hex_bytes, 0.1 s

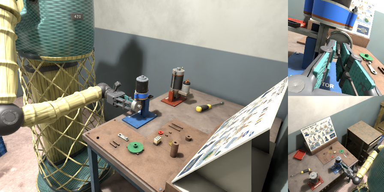R -34 429 774, 75 1 -66, -66 0 -75, 13. Base. Camera 490, 3 43 90, 100 -6 0

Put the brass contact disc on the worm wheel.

7FE82A6F8800800800E2E800800800
